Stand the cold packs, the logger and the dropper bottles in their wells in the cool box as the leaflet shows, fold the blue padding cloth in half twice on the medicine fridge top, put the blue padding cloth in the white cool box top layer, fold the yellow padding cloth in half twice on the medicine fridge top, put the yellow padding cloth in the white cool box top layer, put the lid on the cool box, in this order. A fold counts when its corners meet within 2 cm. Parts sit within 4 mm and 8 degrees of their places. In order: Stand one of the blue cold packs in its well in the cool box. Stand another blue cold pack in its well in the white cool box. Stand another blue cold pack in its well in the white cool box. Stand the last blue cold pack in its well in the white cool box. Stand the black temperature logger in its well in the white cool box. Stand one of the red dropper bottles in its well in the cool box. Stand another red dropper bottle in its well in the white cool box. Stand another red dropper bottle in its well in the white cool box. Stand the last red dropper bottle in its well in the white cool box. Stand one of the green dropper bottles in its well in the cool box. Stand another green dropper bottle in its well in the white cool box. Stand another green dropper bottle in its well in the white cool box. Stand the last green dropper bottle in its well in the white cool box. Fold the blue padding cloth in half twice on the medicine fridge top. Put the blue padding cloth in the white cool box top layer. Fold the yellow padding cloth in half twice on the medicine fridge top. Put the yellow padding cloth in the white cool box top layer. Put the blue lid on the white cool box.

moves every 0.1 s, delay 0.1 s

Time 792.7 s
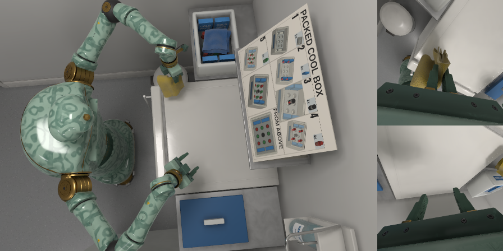C578 R500778270547573550439486578060e433754185 L483784361512597479552476418010e420741418

L499497499
hold
L499499500
hold
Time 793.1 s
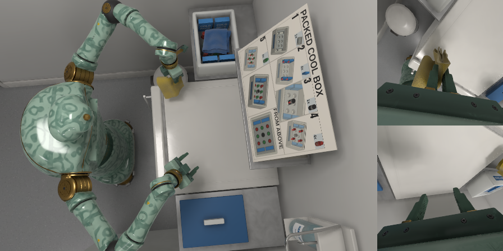C578 R500778270547573550439486578060e433754185 L483783360511598482554479418010e421738416

hold
hold
hold
hold
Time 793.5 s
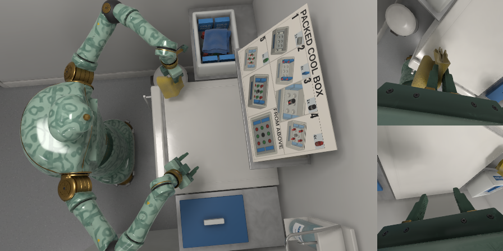C578 R500778270547573550439486578060e433754185 L483783360512598482554479418010e421738416

hold
hold
hold
L501494503501496500500
L502488506501493500500
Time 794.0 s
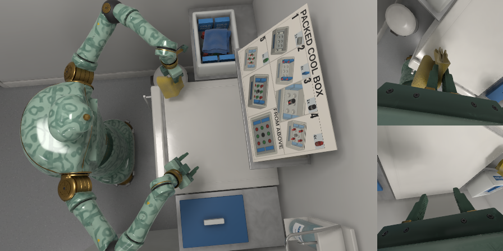C578 R500778270547573550439486578060e433754185 L483783360511598482554479418010e421738416

L503481509500490500500
L504477511500487500500
L504476513500486499500
L505477513500486499500
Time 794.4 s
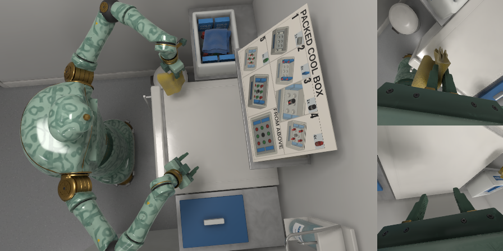C578 R500778270547573550439486578060e433754185 L484777363514598483562479425010e420736415

L506478514500486499500
L507479515500486500500
L507482516500485500500
L508484517500485499500e500498498
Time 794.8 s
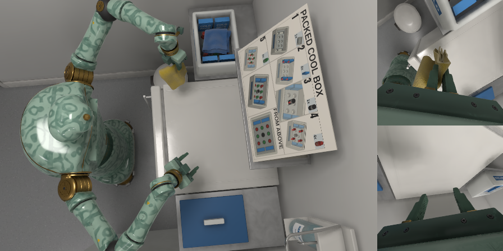C578 R500778270547573550439486578060e433754185 L487767370518598487578478441010e418732414

L510487518501486499500
L511490520500486499500
L512492521500486499500
L513494522500486499500
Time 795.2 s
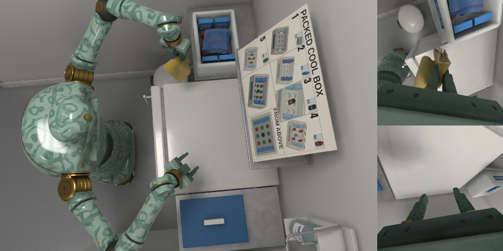C578 R501778270547573550439486578060e433755185 L491762378521597491588477458010e418731413

L514495522500486499500
L514496523500486499500
L513496523500486499500
L513496523500485499500
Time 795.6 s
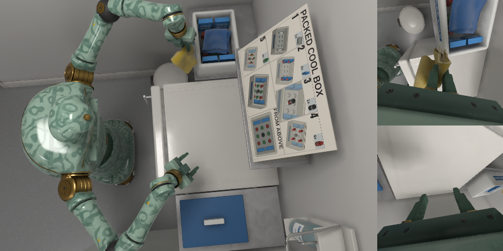C578 R500778270547573550439486578060e433755185 L496760386523597494594476474010e419731411

L514496523501485499500
L514497523501486499500
L513497521500488499500
L510497518500489499500
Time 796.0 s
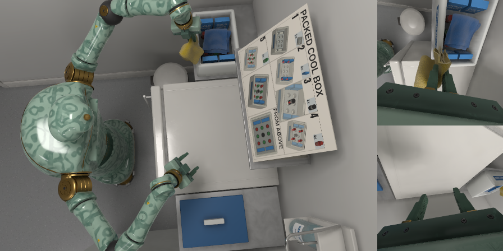C578 R500778270547573550439486578060e433755185 L502758397524597500597476496010e422731408

L507497513500492499500
L505498508500494499500
L502498504
L500499502
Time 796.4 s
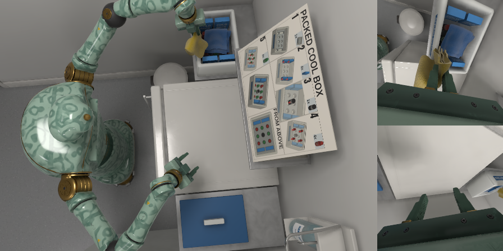C578 R500778270547573550439486578060e433755185 L506758404525597503596475508010e425731406

hold
hold
hold
hold
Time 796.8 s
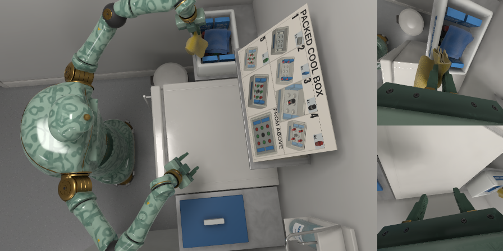C578 R500778270547573550439486578060e433755185 L506758404525597503596475509010e425731406

hold
hold
hold
hold
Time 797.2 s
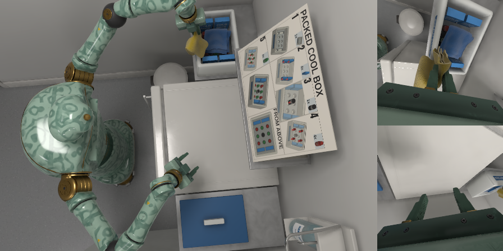C578 R500778270547573550439486578060e433755185 L506758404525597503596475509010e425731406

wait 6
B503502500
B507504500
B511506500
B514508500
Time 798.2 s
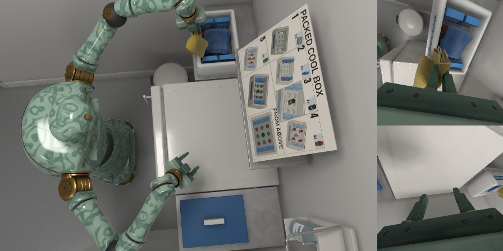C578 R501778270547573550439486578060e435755186 L507757405525597503596475509010e426731407

B516509500
B517510500
B518510500
B518510500
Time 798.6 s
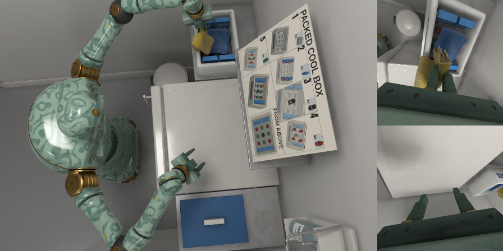C578 R507778274547573550439486578060e441755190 L512758408525597503596475509010e432731411

B517509500
B514508500
B511506500
B508504500
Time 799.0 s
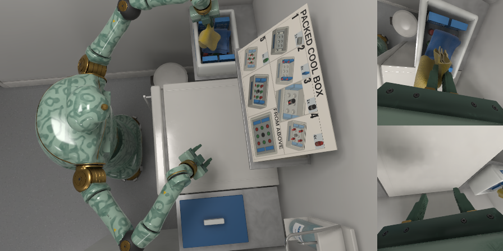C578 R515778279547573550439486578060e448755194 L520758413525597503596475509010e439731415

hold
hold
hold
hold
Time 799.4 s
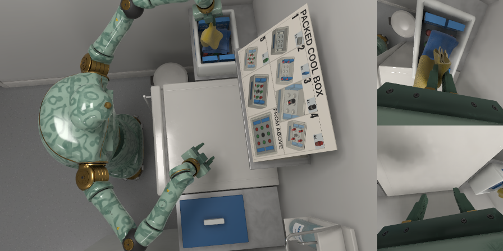C578 R517778280547573550439486578060e450755195 L522758414525597503596475509010e441731416

hold
hold
hold
hold
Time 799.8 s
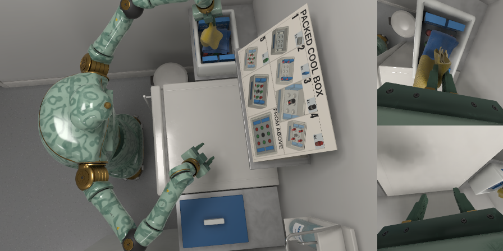C578 R517778280547573550439486578060e450755195 L522758414525597503596475509010e441731416

L501499499502501499500
L504499499505504499500
L507498498508506499500
L508497497511507498500
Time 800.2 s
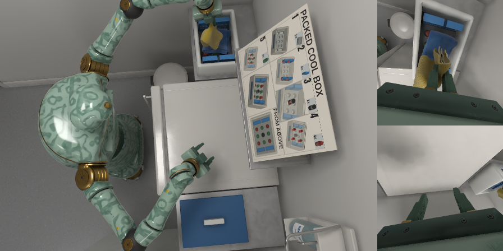C578 R517778280547573550439486578060e449755195 L523758414526596505596474505010e442731415

L509497497512507498500
L509497497511508498500
L509497497511508498500
L509497497512508497500
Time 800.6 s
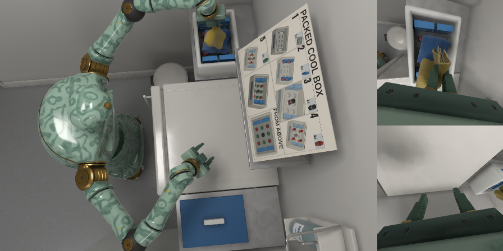C578 R517778280547573550439486578060e449755195 L527757413529594518596473491010e444729411

L509497497511508497500
L510497497511509498500
L510497497511509498500
L509497497512509498500
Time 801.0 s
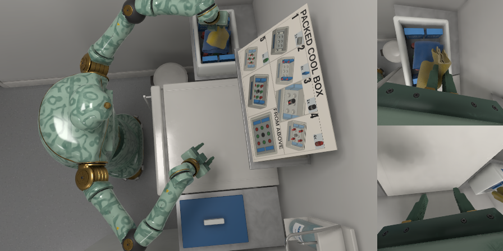C578 R516778280547573550439486578060e449755195 L531756412534589529593473475010e445728409

L509496497512509498500
L510496497511508497500
L510497496511508497500e504503499
L509497496511508498500e504504499
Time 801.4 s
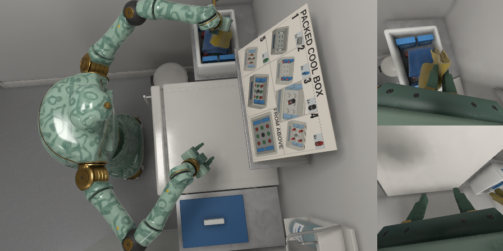C578 R517778280547573550439486578060e449755195 L536755410540583539588476460010e446728406

L508497497510508498500
L507496497509507498500
L505497498507505499500
L503498499505503499500
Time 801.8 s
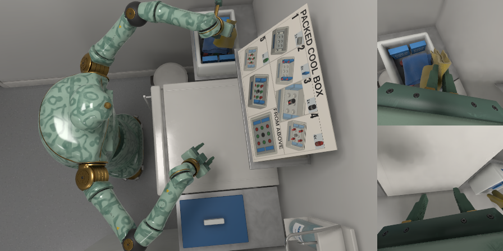C578 R517778280547573550439486578060e449755195 L539754409547575546583481447010e447729406

L501499499
L500499500500501500500
hold
hold
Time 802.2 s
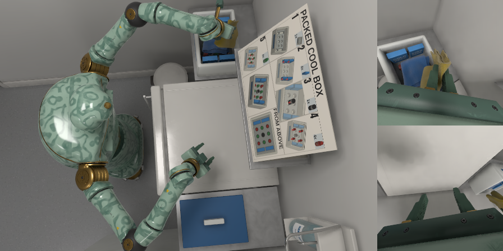C578 R517778280547573550439486578060e449755195 L541753409549573548581482444010e447729405

hold
hold
hold
hold
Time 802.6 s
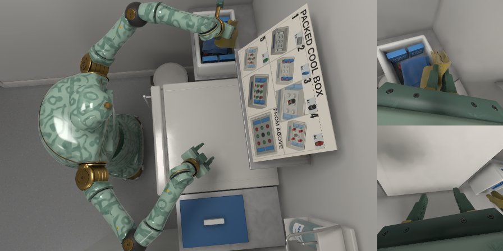C578 R517778280547573550439486578060e449755195 L541753409549573547581482444010e447729405

hold
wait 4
L500501497500500499500
L500503495499499497500
L501505493498498496500
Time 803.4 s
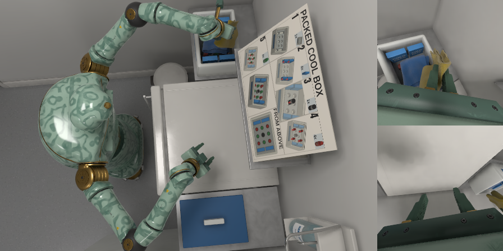C578 R517778280547573550439486578060e449755195 L541754408549573548581481445010e447729405

L501506492497498495500
L501507491497497495500
L501508490496497495500
L501508490496497495500
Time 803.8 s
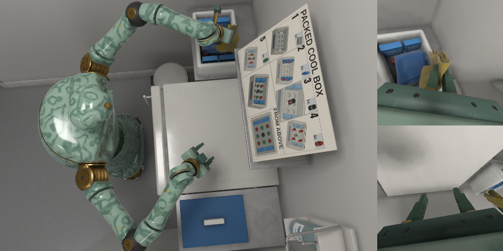C578 R517778280547573550439486578060e449755195 L542757404552571547582473449010e447730407

L501508492497497494500
L500509494498498496500
L500511496
L498511500499500499500
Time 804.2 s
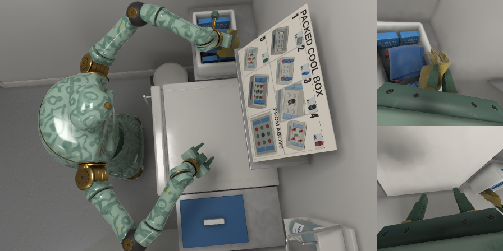C578 R517778280547573550439486578060e449755195 L542760401555570546582467453010e448732408

L496509503
L493505507
L492501509
L492500509
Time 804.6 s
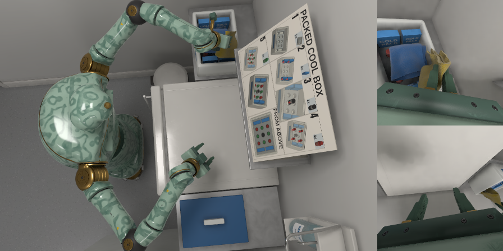C578 R517778280547573550439486578060e449755195 L540765403555570545581466453010e447733411

L493500508
L495500506
L497499504
L498499502
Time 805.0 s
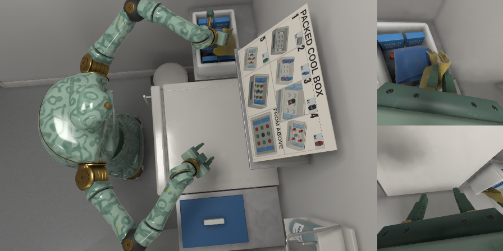C578 R517778280547573550439486578060e449755195 L538765406555570545581466453010e444733415

hold
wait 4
L500498500
hold
hold
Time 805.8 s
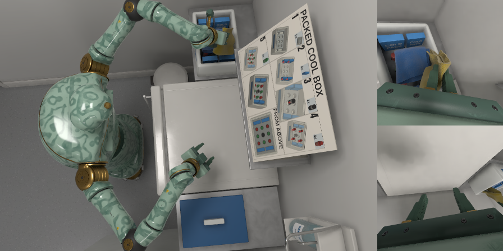C578 R517778280547573550439486578060e449755195 L538765406555570545582466453010e444733415

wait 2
L501498498
L502496495
L504494493
L505494492500499499500
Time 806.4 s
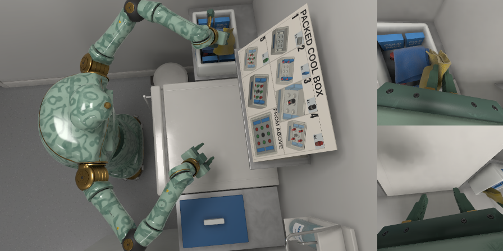C578 R517778280547573550439486578060e449755195 L539764405555570545582466453010e445733414

L505496492
L504499492
L502504496
L500508499
